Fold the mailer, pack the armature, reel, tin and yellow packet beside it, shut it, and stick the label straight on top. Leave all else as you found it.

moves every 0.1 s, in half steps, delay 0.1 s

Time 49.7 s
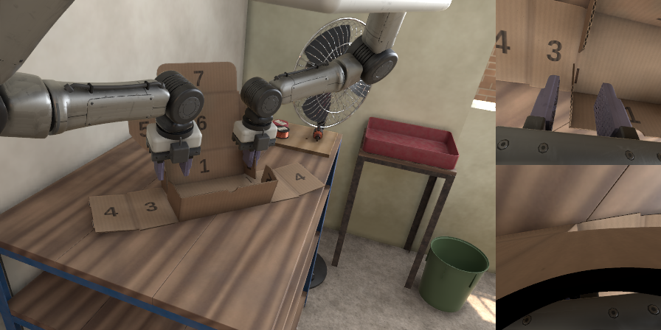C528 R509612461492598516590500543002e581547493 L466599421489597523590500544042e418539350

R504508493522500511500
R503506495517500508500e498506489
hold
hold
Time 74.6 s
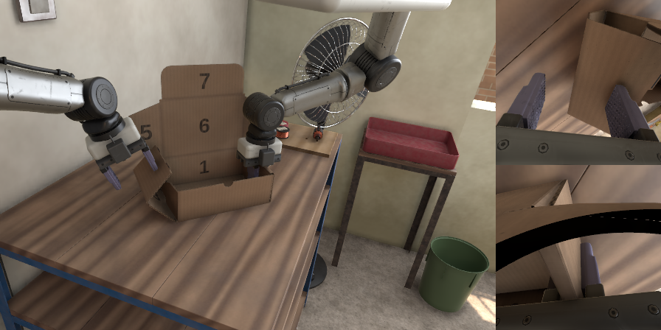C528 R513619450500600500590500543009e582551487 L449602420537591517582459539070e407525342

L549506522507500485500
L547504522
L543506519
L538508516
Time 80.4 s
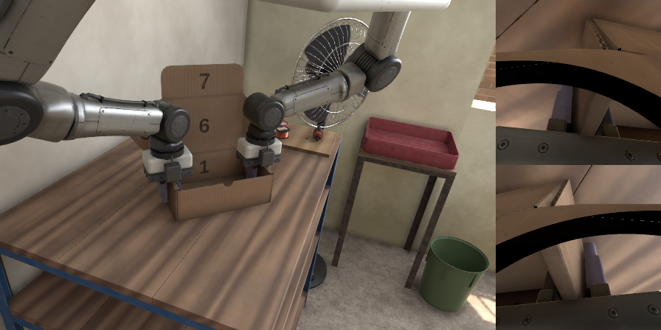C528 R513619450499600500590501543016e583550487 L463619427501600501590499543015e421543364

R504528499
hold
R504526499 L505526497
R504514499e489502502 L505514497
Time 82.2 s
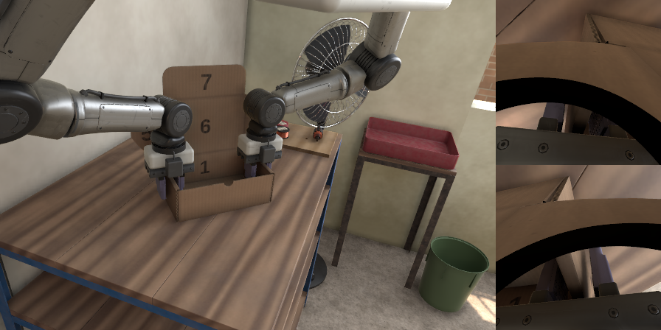C528 R513617450500600500590500543026e582550488 L464616427500600500590500543026e421542364

R500450502 L498452502
R502432502 L498434502
R513424505500502500500e512482523 L496422499502508498500
R531428510500506498530e525476526 L490422498504516499516
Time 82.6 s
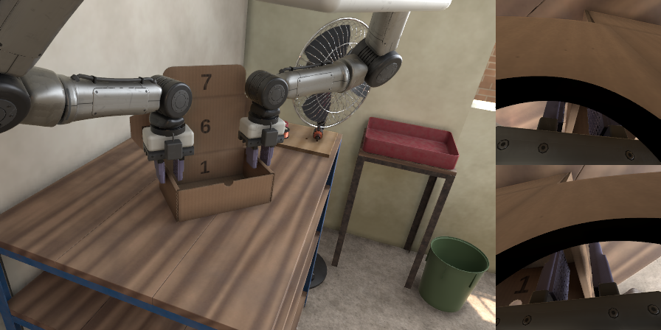C528 R513604450499600500590501543026e584548490 L464605427500600500591500542026e418540363

R558448518500510498500e552470525 L479434502507530497500
R580470529500512500500 L471450502509544496500
R596492540500516500500 L465466501513556495500e457446483
R602504552500518500500 L459476500515564495500e455440479
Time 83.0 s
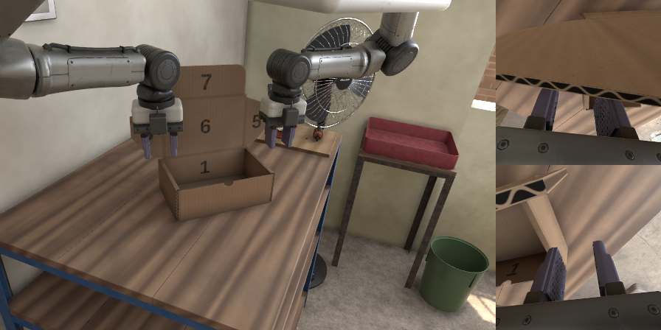C528 R527594455499600500593501536039e594542496 L459591427503600506598496517042e410531361

R592510570500520500500 L453480499515570495500
R576508587500518500500 L453480499516570493500
R558506604500518500500 L453480501518570493500
R546506616500520500500 L453482501517570495500
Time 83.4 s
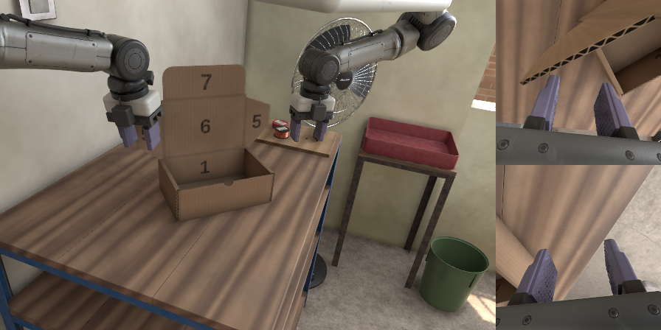C528 R545596471499600500597500523056e615525501 L449586427513598514594492466042e401519356

R540506623500520500500 L455482499515570495500
R538504622500518500500 L456480497515570495500
R538504622500518500500 L460482498515562495500
R539504620500518498500e511452517 L468486497513552495500
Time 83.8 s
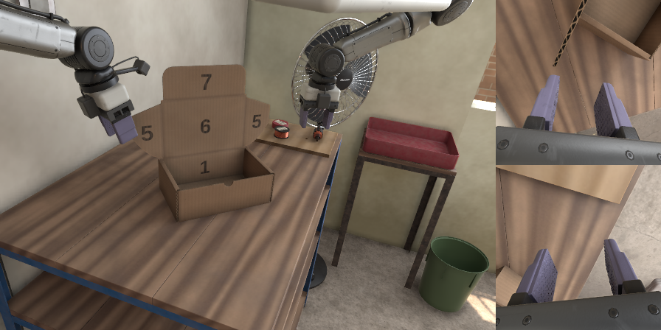C528 R554597497499600500600501508056e623509505 L440582427525596516564496424042e396508351

R535504607500518498500 L478490499509538498500
R528502592500514500500 L484494499506526499500
R522502564500510500500
R514502540500506500500
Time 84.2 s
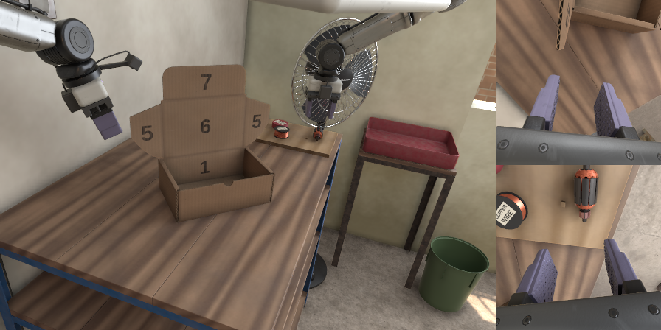C528 R561597519500600500600500496056e625502508 L435580426531594515543500410042e395504349

R506502520
hold
L500500500
hold
R500504500500502500500
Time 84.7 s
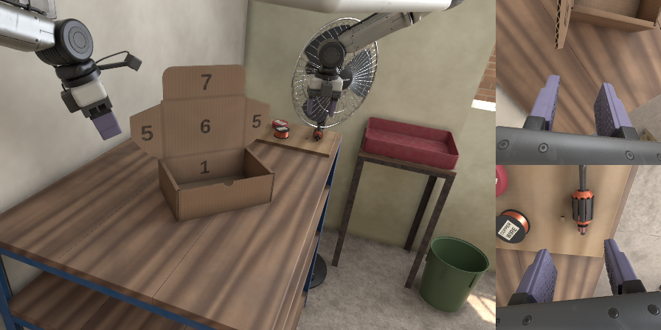C528 R562598523500600500600500495056e625501508 L435580426531594515543500410042e395504349

R504516509500506500500
R509530518500512500500
R511550527500518500500
R514566531500520500500
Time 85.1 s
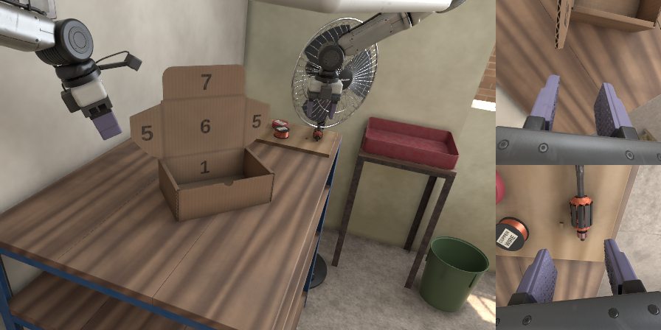C528 R563601525500600500600500490056e624503508 L435580426531594515543500410042e395504349

R510570522502516500500
R506560511502508500500
R503544505
R502528502
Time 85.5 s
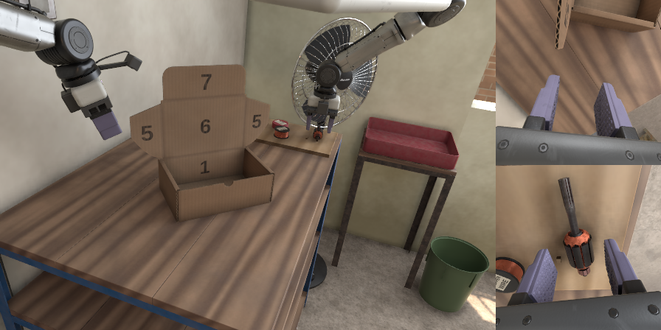C528 R565615530500600500598500479056e620512507 L435580426531594515543500410042e395504349

R500514500
hold
hold
R500498500500500500497
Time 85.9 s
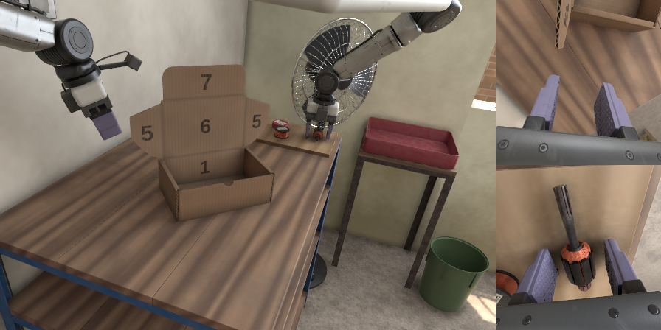C528 R566619530500600500598500479056e618514506 L435580426531594515543500410042e395504349

hold
R500500500
R500500500500500500497
hold
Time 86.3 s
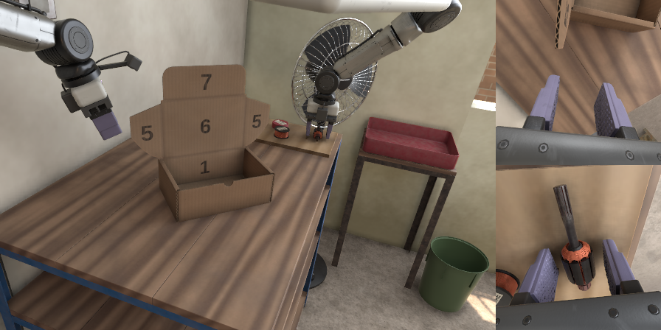C528 R566619530500600500598500479050e618514506 L435580426531594515543500410042e395504349

R500500500500500500497
hold
R500500500500500500497
hold
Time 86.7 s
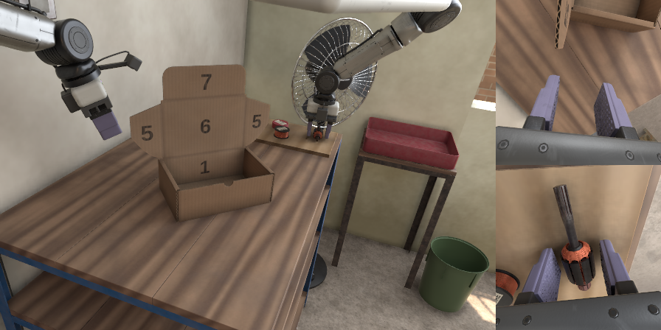C528 R566619530500600500598500479044e618514506 L435580426531594515543500410042e395504349

R500500500500500500497
hold
R500500500500500500497
hold
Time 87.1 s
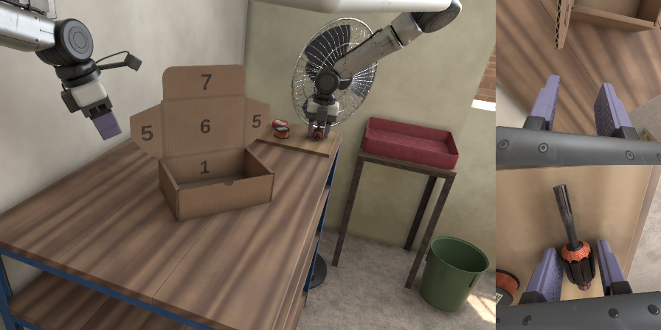C528 R566619530500600500598500479038e618514506 L435580426531594515543500410042e395504349

R500500500500500500497
hold
R500500500500500500497
hold
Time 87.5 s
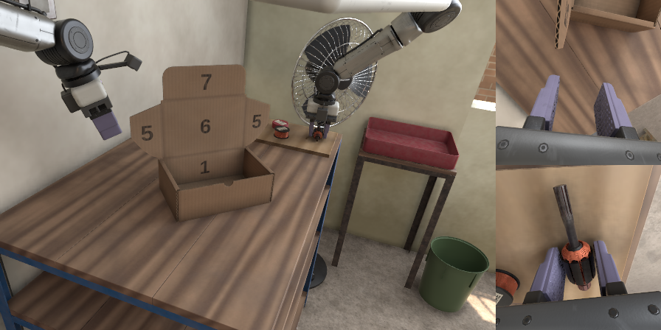C528 R566619530500600500598500479032e618514506 L435580426531594515543500410042e395504349

R498500500500500500497
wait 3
R500500500
hold
hold
R500488500
R500474500
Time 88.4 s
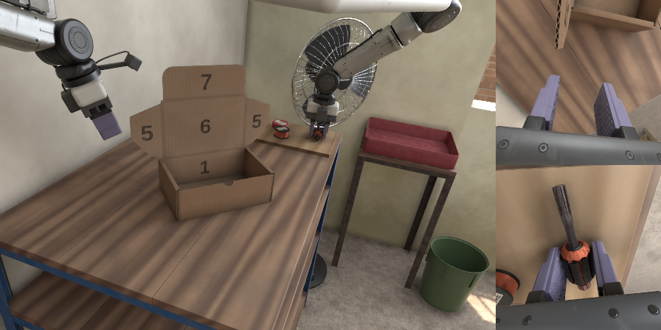C528 R566618530500600500598500479032e618514506 L435580426531594515543500410042e395504349

R498456498500502500500
R498440491
R492436472502506502500
R484442450502512502500
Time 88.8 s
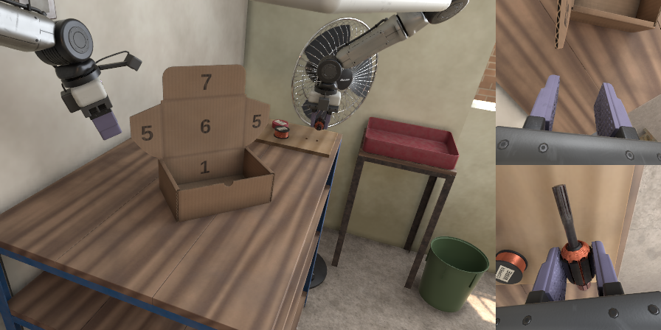C528 R565608528500600500597501478032e622509507 L435580426531594515543500410042e395504349

R473460421502516502500
R465474401503520505500e507500493
R460484388503524505500e502516490
R459486381503526505500e497534485
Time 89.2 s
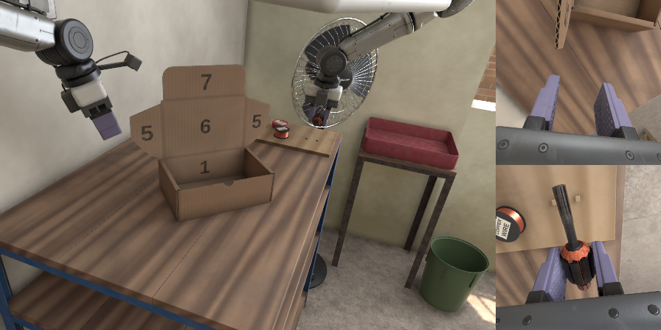C528 R559600510497600503594504465032e625504506 L435580426531594515543500410042e395504349

R458488379505526507500e494548478
R459490379505526507500
R459490381503526505500
R457488383503526505500
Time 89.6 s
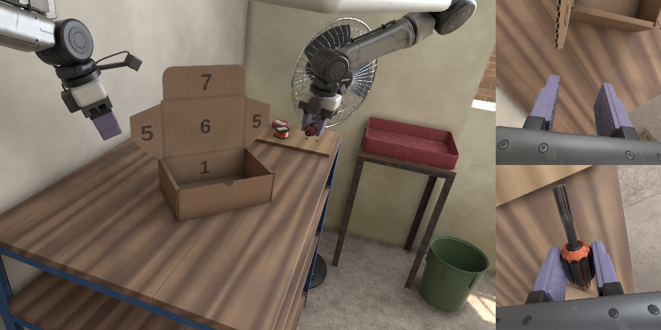C528 R550598484494600507585509448032e624514502 L435580426531594515543500410042e395504349

R447490389503526507500
R435492401505526507500
R417494418505526505500e449614400
R402496433505524505500e442620364
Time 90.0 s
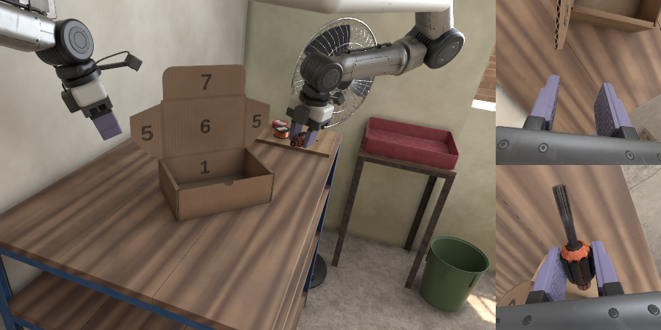C528 R537596462491599512573515433032e617534490 L435580426531594515543500410042e395504349

R393500443503524505500e428612342
R385500454503526505500e409594347
R380500459505526507500e395572348
R380500459505524507500e389550344
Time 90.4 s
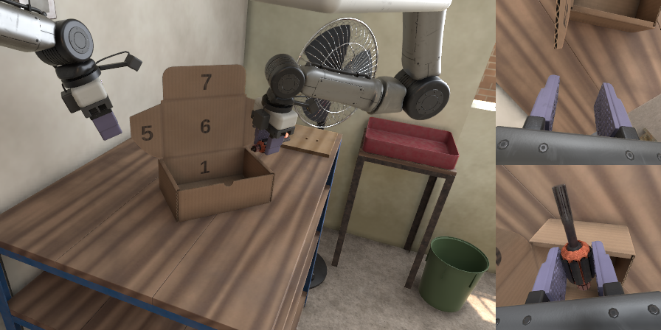C528 R514596450490598516558519421032e601557459 L435580426531594515543500410042e395504349

R394500460505522505500e397528365
R411500467505518505500e410510392
R435500480504512503500e434502431
R458500487502508502500
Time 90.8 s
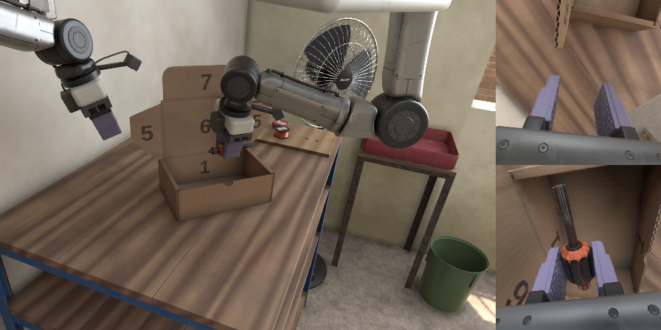C528 R492596442490597521544523413032e580564430 L435580426531594515543500410042e395504349

R480500496
R494500499
hold
hold
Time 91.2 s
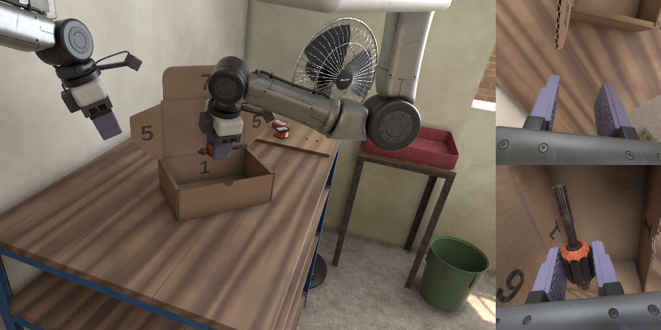C528 R489596441490597522541524412032e574564426 L435580426531594515543500410042e395504349

R497510504
R496526507
R496548511500498500500
R493564515500496500500
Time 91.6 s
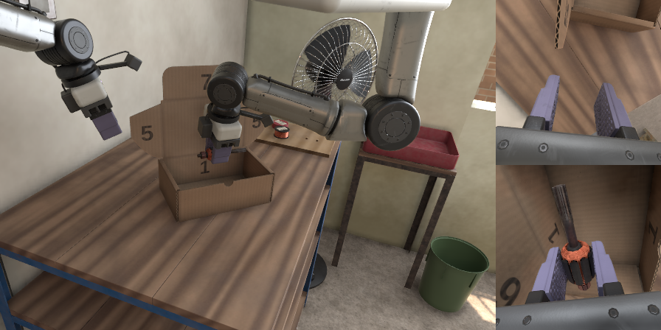C528 R488600442489597522542524412032e574564426 L435580426531594515543500410042e395504349

R490570516e496502520
R493566515e494502521
R494554511
R497542505
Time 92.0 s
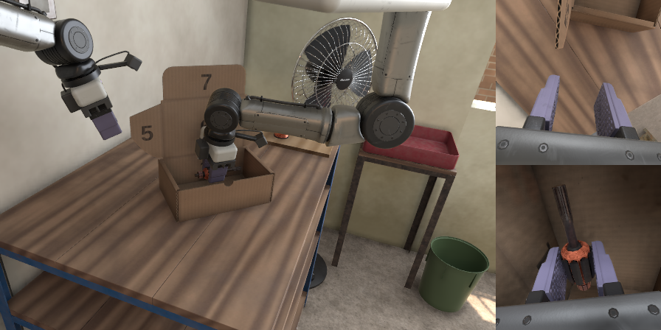C528 R486615446489597522543524413032e573565430 L435580426531594515543500410042e395504349

R498528502
R500518502500498500511
R500508502
hold
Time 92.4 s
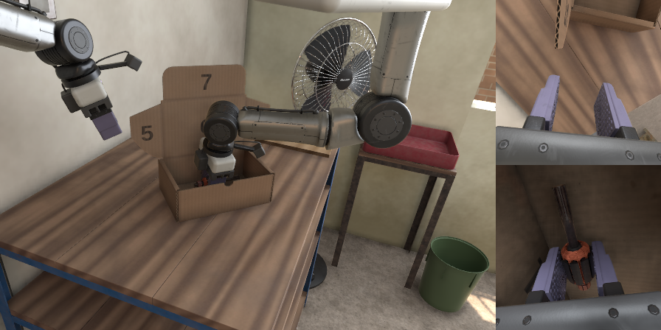C528 R486621446489597521544524413032e572565430 L435580426531594515543500410042e395504349

hold
hold
hold
R502488498
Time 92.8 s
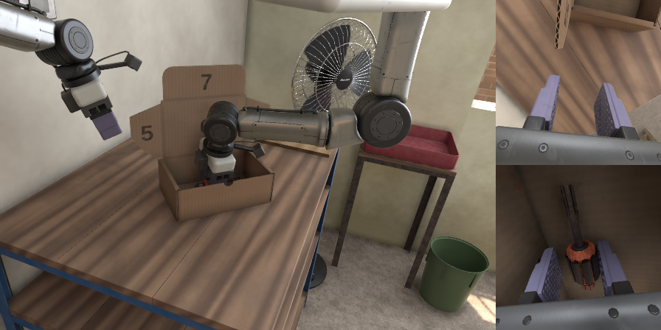C528 R486621446489597521544524413043e572565430 L435580426531594515543500410042e395504349

R503474495
R504454489e509500494
R509436486e514500493
R517422485500498500500e518498491
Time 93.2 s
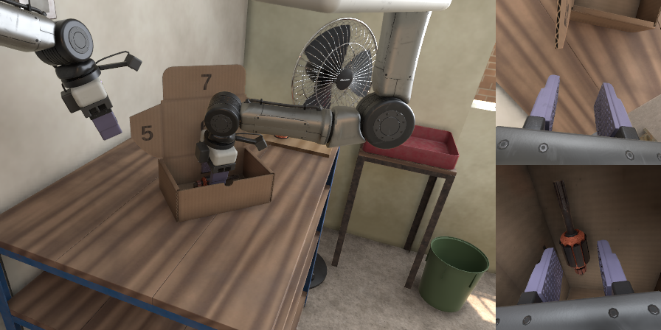C528 R487613445489597521544524413043e573565429 L435580426531594515543500410042e395504349

R527420489500492498530e526498495
R547432501499484496500e542498513
R567452514499474496500e563496531
R590474529499464494500e589488553
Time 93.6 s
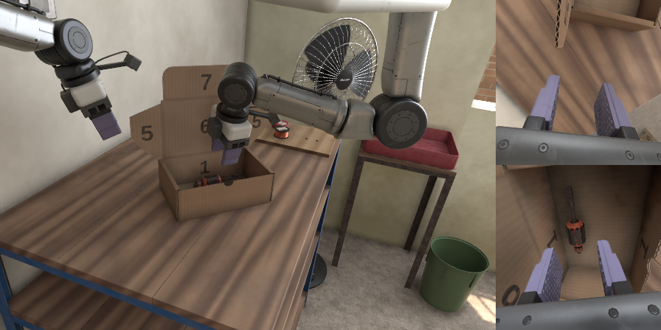C528 R494598443488597520551523417044e579564429 L435580426531594515543500410042e395504349

R606490540498458491500e608478571
R615498548498454491500e618464583
R615502548498452491500e618450590
R610502549498452491500e612438592
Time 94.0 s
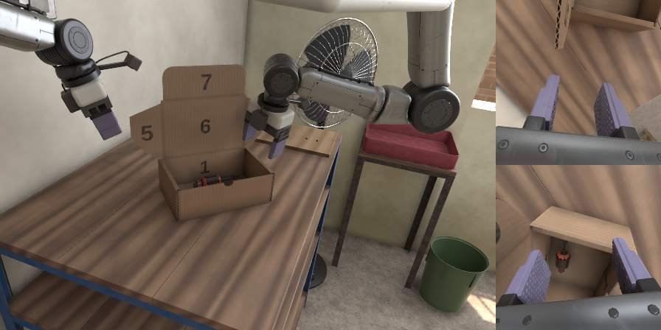C528 R517595452488598515576519438073e601560444 L435580426531594515543500410042e395504349

R601502555498452491500e599428596
R582502570498452491500e575426601
R558502583498452491500
R532502601495452493500
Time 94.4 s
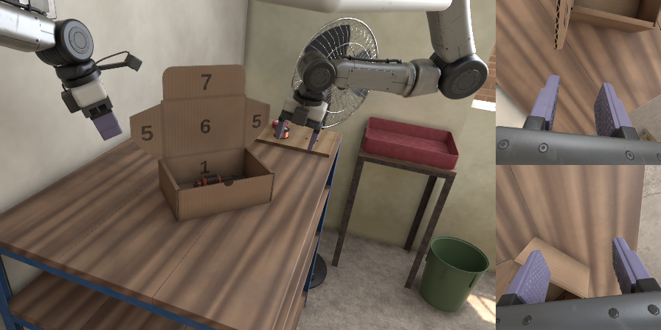C528 R537596465490599509594513469073e622545464 L435580426531594515543500410042e395504349

R512504611496452491500
R500504620498452491500
R495504622498452491500
R497504624498452491500
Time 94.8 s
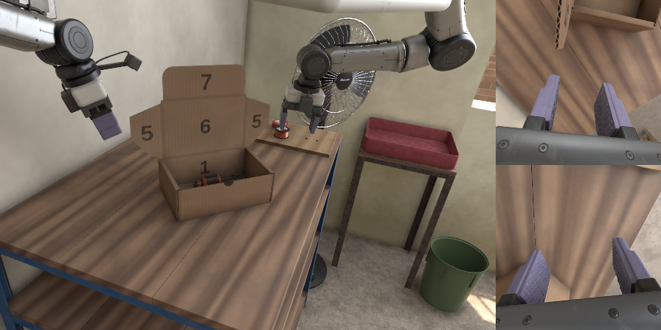C528 R540597490494600504600506505073e623533485 L435580426531594515543500410042e395504349

R496504620497452493500
R496504607497458493500
R496502589499464494500
R497502565501474496500
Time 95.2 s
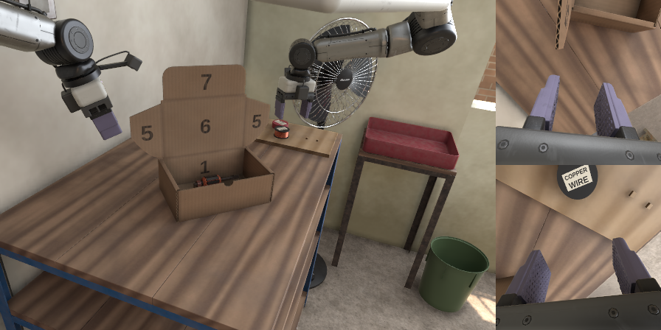C528 R539597514498600500593501536073e617527497 L435580426531594515543500410042e395504349

R500502541500484498500
R500502518500492500500
hold
hold
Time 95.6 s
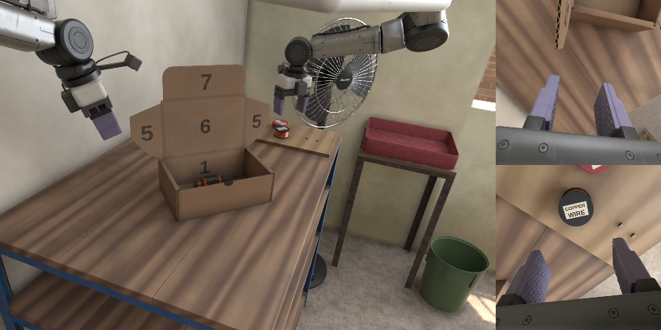C528 R539598522499600500589501546073e614526501 L435580426531594515543500410042e395504349

hold
R496514507
R490534518
R484556527
R483570531
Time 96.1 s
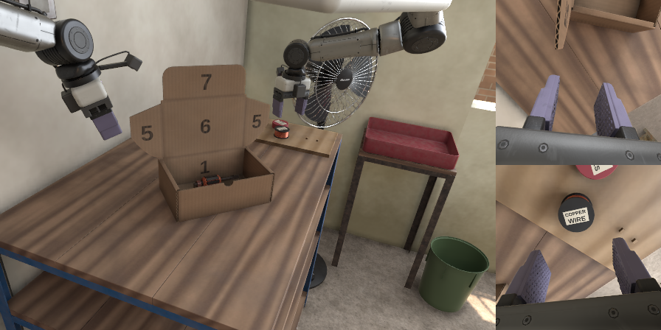C528 R538601524499600500589501546073e612528500 L435580426531594515543500410042e395504349

R489570522
R496562511
R499546504
R500528502
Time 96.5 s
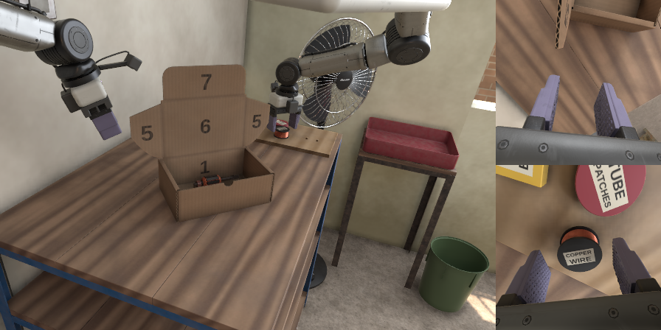C528 R535616529499600500589501546073e604535498 L435580426531594515543500410042e395504349

R500512502
R500504500
hold
R500500500500500498497
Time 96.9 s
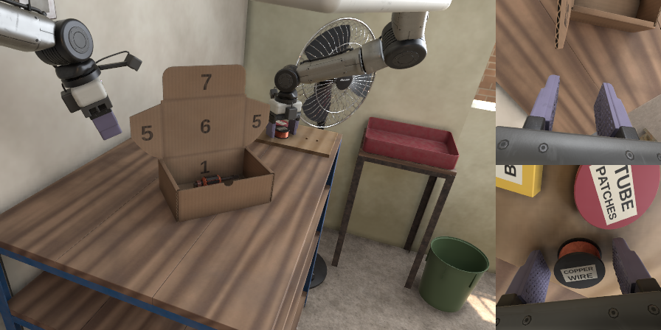C528 R535619529499600500589501546073e602537497 L435580426531594515543500410042e395504349

hold
hold
hold
hold
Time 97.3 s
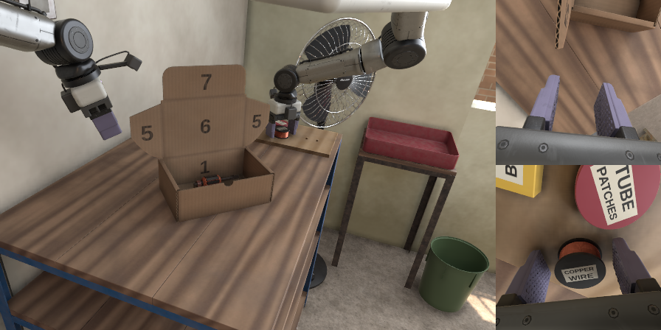C528 R535619529500600500589500546073e601537497 L435580426531594515543500410042e395504349

R500500500500500500497
hold
R500500500500500500497
hold
